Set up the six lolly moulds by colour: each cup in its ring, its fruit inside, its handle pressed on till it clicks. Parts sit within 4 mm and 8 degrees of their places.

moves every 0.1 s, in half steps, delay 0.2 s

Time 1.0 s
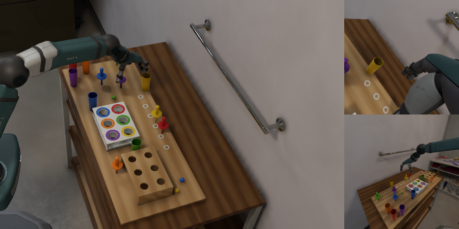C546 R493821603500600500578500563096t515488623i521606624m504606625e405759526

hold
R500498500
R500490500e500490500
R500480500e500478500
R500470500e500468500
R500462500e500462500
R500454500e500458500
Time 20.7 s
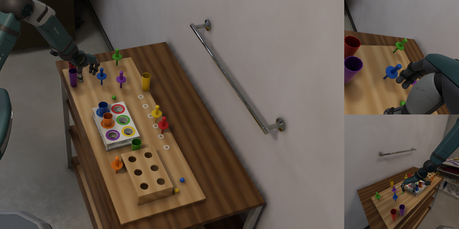C546 R447840619499600500556500583049t515514625i524579625m506579626e408713550

R446508589501482498500
R447510586500484500500
R452512581500486500500
R458516567503488499500
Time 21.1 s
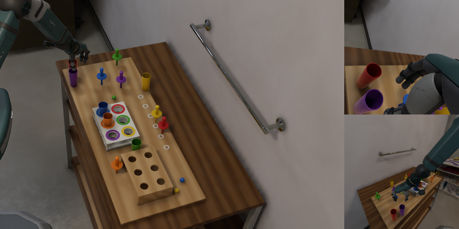C546 R436841638500600499544501590049t515514625i524579625m506579626e403719559

R469518548503492499500
R482512525
R494504508500498500500
hold
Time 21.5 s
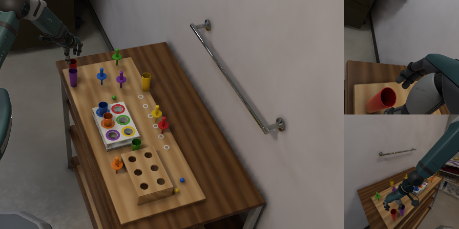C546 R429845650500600500537500593049t515514625i524579625m506579626e400726567

hold
hold
R500522500t500507500i500495500m500495500
R500542500
R500542500i500495500m500495500
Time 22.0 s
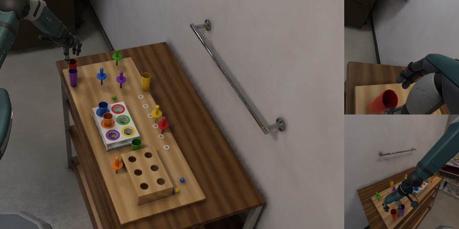C546 R428845651500600500536500593049t515514625i524579625m506579626e400727567

R499528497t500505500i500495500m500494500
R499512497t500505500i500495500m500494500
Ri500495500m500494500
Rt500500499i500495500m500499500
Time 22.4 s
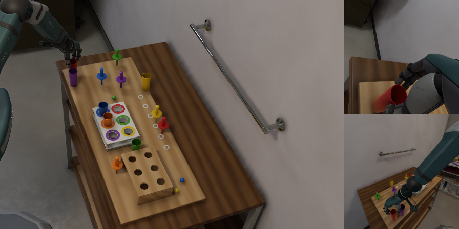C546 R428852651500600500536500593037t515521625i524573625m506573626e401731570

Rt500502499i500499499m500498499
Rt501507499i499498500m500497499
R500496500t501512498i499498499m500495498
R500472500t501510499m500496499
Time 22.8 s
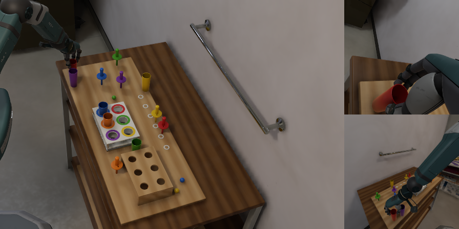C546 R428853651500600500536500593032t515522624i524568626m506570626e401732570

R500444500i500496499
R502418496t500508498
R506404492500502500500
R522408475500506500500
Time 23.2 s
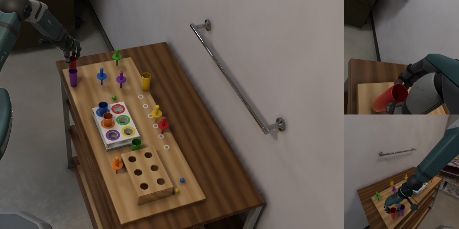C546 R428847651500600500536500593030t515524625i524569625m506570626e400728568

R541428455500510500500
R560460437500514500500
R568488428500518500500i499496499m500495498
R573506423500520500500
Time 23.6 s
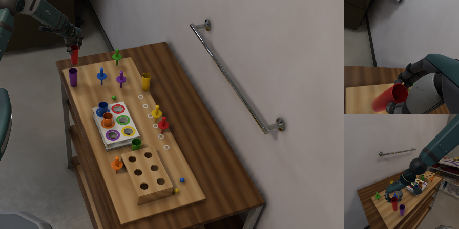C546 R433829646500600500540500592030t515524624i524569625m506570626e399716558

R575510422500520500500t501509498
R576512421498520499500
R577512419498520499500t501510498
R576512421498520499500i499495499
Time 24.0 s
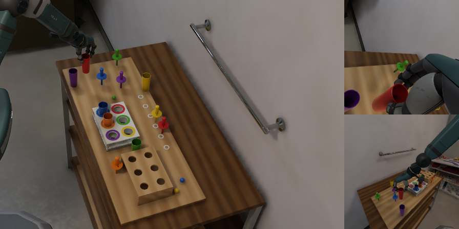C546 R447829630500600501552499585030t515524624i524569625m506569625e404712551

R574512420500520500500t500511498m500494498
R574510420500522500500
R577510419500522500500
R574512422498520499500
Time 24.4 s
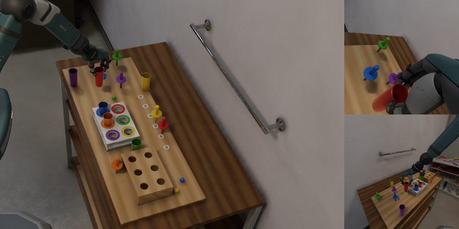C546 R463831614500600500564500577030t515524624i524569625m506569625e411711545

R569516426498518499500
R555520442500516500500
R539524458500512500500
R520516476
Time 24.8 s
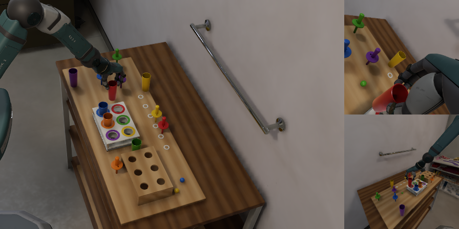C546 R478834598500600500575500566030t515524624i524569625m506569625e418712540

hold
R502500496
hold
hold
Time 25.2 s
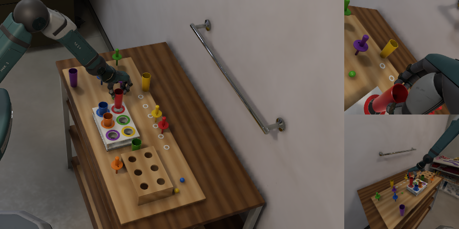C546 R483837593500600500578500562030t515524624i524569625m506569625e421714539

hold
R500498500
hold
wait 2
R500522500
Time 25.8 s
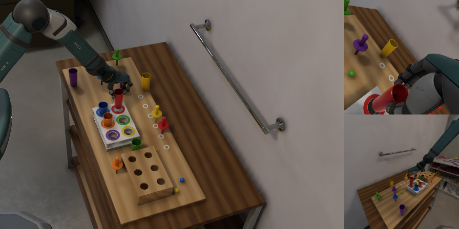C546 R483837593500600500578500562030t515524624i524569625m506569625e421714539

R498544499
R500556500
R500554500
R498544499
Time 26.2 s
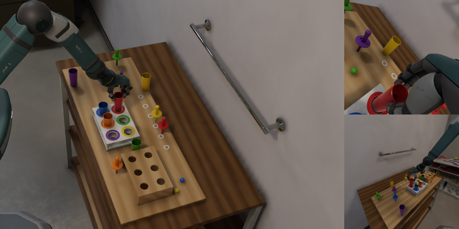C546 R483843593500600500578500562030t515524624i524569625m506569625e423716540

R500530500
R500516500
hold
hold
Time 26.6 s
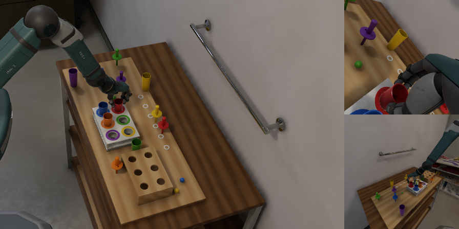C546 R483851593500600500578500562030t515524624i524569625m506569625e427722544

hold
R498502499t500506499i500498499m500497499
R498500499t501500500i500500501m500499500
R500500500t500498500i500502500m500502500
Rt500496500i500504500m500504500
R501500498t500492500i500509500m500509500
R498494499t500492500m500509500
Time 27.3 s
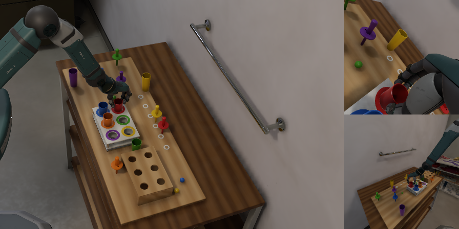C546 R483851593500600500578500562033t515522624i524570625m506570625e427723544

R490472507500498500500t500495500m500506500
R478452519500494500500m500502500
R454448538500488500500
R432460557500482500500
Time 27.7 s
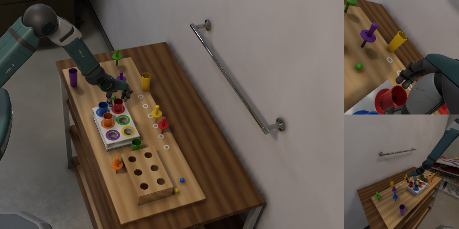C546 R481848594500600500578500563049t515515624i524578626m506579625e426721543

R417476570500478500500
R411490574500476500500
R410498575500476500500
R410504575500476500500
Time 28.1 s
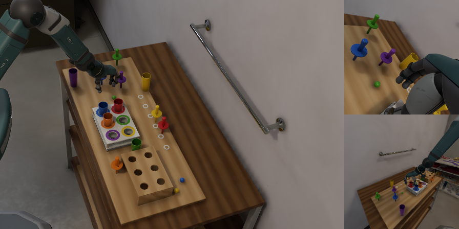C546 R467840606500600500568500573049t515515624i524578626m506579625e417715545

R410506575500478500500
R410506575502478501500
R411508574500478500500
R418512568500480500500
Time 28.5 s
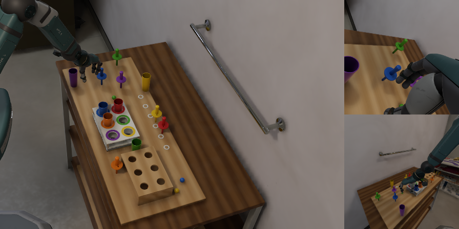C546 R449841621501600500555500584049t515515624i524578626m506579625e409715552

R433516555500484500500
R449518540502490501500
R470512522502494501500
R490504508500498500500
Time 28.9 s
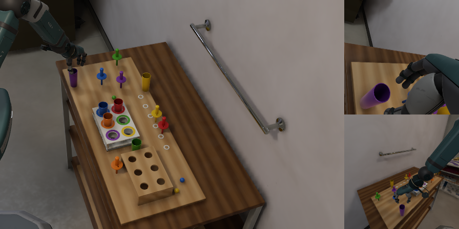C546 R434844634501600500543500590049t515515624i524578626m506579625e403719559

hold
hold
hold
R498520499t500506500i500494500m500495500
R497540501
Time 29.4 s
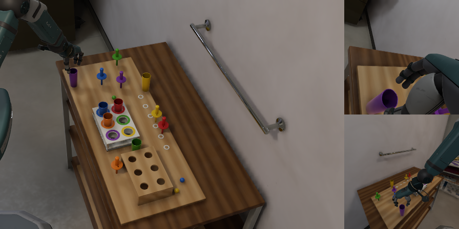C546 R431845636500600500541500591049t515515624i524578626m506579625e402720561

R499540502i500494500m500495500
R500528500t500504500i500494500m500495500
R501512498t500504500i500494500m500495500
Ri500494500m500495500
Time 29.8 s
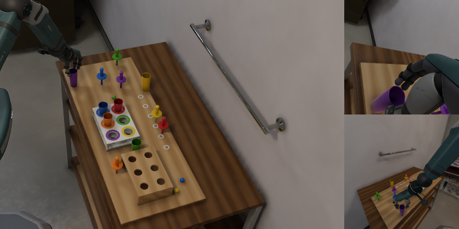C546 R431851636500600500541500591039t515520624i524573626m506575625e403724564

Rt500499500i500499500m500495500
Rm500495500
Rt501504499i499497499m500500499
R501496498t501510499i499494499m500499499
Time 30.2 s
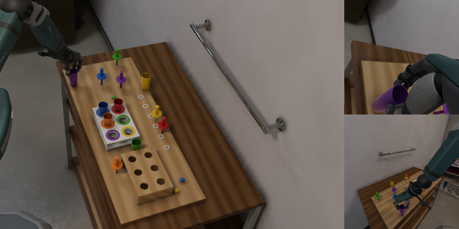C546 R431853636500600500541500591033t515521625i524568626m506569625e403725565

R503474495t501509499m500500499
R509448486500502500500m500498500
R520432465500508500500t500508499
R534428445500512500500m500497499
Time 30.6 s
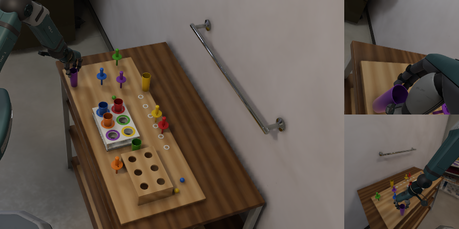C546 R431851635500600500541500591031t515522624i524568626m506569625e403724564

R543436430500514500500
R549450421500516500500t501509498i499494498
R555462415500520500500t501510498m500496499
R556470411499520502500t501511498i499493498
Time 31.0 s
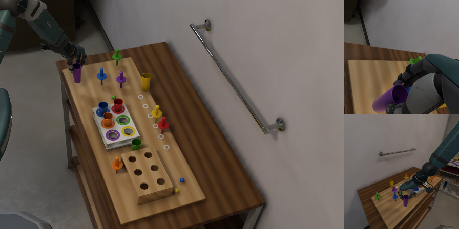C546 R438837625500600501548499588031t514522625i524567626m506569625e402712553

R558474408497520501500
R560476409498522499500
R560476409500522500500
R560476409500524500500
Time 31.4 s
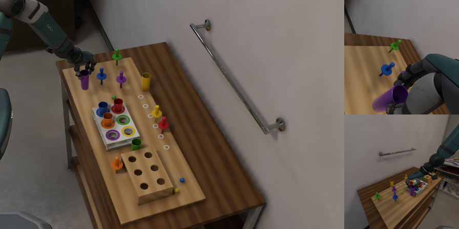C546 R449830607500600500560500580030t514522624i524567625m506569625e404705541

R560476407498524499500
R560476407498524499500
R560478407498524499500
R559484406498526499500
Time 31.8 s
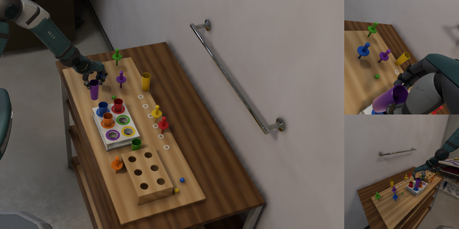C546 R460825589500600501573500568030t514522624i524567625m506569625e405700530

R559498406500526500500
R557516410498524499500
R550544424498520499500
R538566441498516499500
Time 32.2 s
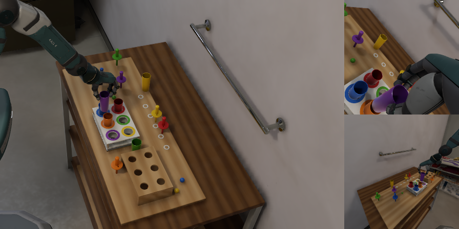C546 R472821570500600501584500554030t514522624i524567625m506569625e406698522

R523570464
R510558483500504500500
R504532491
hold
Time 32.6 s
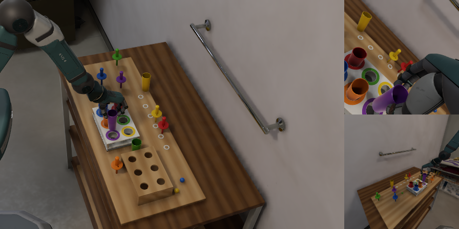C546 R480833558500600500590500544030t514522624i524567625m506569625e416704522

R501500498
hold
hold
R501522503497496501500
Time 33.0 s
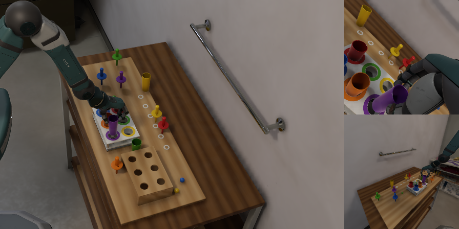C546 R480837557500600500590500543030t514522624i524567625m506569625e420706524

R500542504495494502500t502511498i499494499
R500554504
R501556503
R500546500
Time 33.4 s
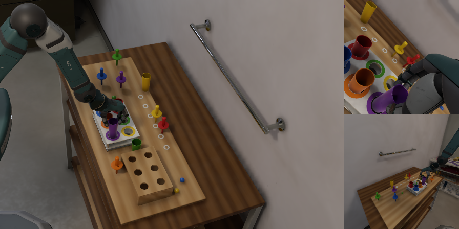C546 R481843557499600498589502545030t515522624i524567626m506569625e423709525

R500530500500500500500
R500514500
R498506499
hold
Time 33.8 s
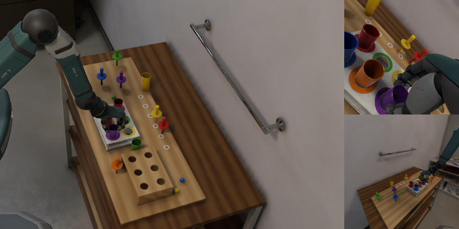C546 R481851558499600498589502546030t515523624i524567626m506569625e429715528

hold
R500502500t501508498i500495499m500497499
R500500500t500503500i500499500m500499500
Rt500499500i500501500m500501500
Rt500497500i499504500m500503500
R498498499t500495500i500506500m500505500
R500494500t500491500i500512500m500510500
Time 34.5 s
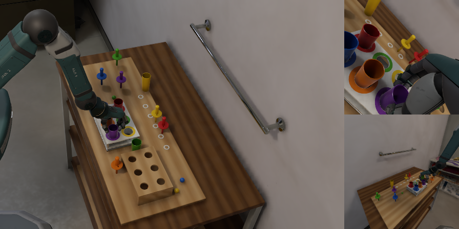C546 R481851558499600498589502546032t515521625i524567626m506569625e429715529

R502472505500498500500t500494500i500509500m500508500
R506450516500496500500t500497500m500505500
R515444544500492500500m500501500
R526452573500488500500
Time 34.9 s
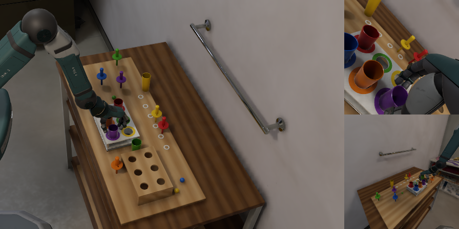C546 R481849558499600498589502546048t515514625i524578626m506578625e428714528

R534474593500486500500t501501500
R537492601502488501500
R537502605503488499500
R537504605503488499500
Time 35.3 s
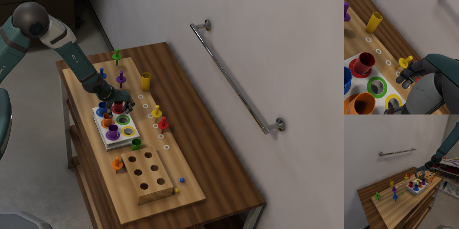C546 R486840571499600498585502553050t515514625i524579626m506579625e423711531

R536504604503488499500
R536504604503490499500
R536504604503490499500
R536504604503490499500
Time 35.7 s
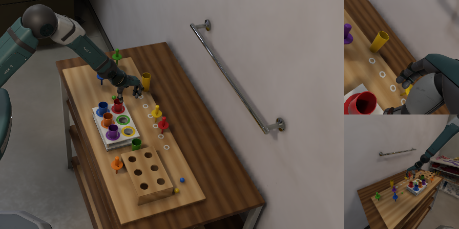C546 R494840593499600498580502560049t515515625i524579626m506579625e427720540

R536504603503490499500
R537504601503492499500
R535506600503492499500
R534508595503494499500
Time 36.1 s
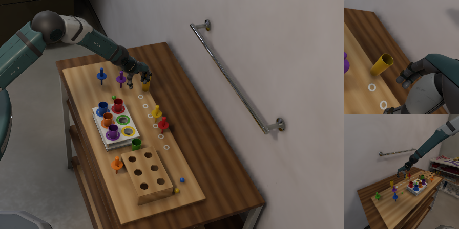C546 R502841615499600499576501565049t515515625i524579626m506579625e431732550

R526514573503496499500
R520520551503496499500
R510514527
R502506510
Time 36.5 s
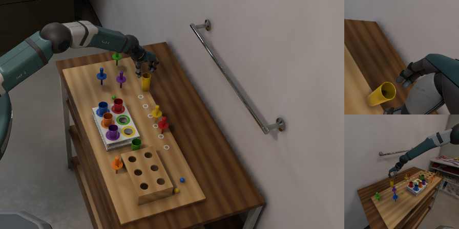C546 R508843634499600499573501569049t515515625i524579626m506579625e433749558

hold
hold
hold
R501522498500500500500t500505500i500495500m500495500
